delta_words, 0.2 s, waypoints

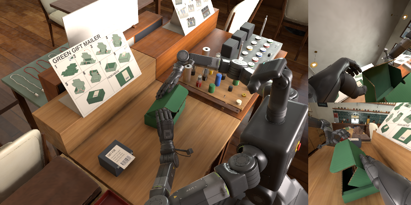R 122 995 1052, 22 83 -52, -86 -8 -50, 29, tips 56 104 74, 27 144 96, 5 153 102, -17 145 98, -40 123 85. L 53 935 850, -20 18 96, -6 98 -20, 42, tips 15 -18 124, 21 -75 125, 4 -75 125, -12 -76 122, -27 -78 109. Base. Camera 1858, 0 70 71, 100 0 0

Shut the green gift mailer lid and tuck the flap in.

R right 2 down 1 tipaway 0 open 1t500500500i501500500m500500500l500499501 L left 9 up 14 near 19 tipnear 5 ccw 2 tipright 6 open 1t500500500i500499501m500501500r500501500l500501500
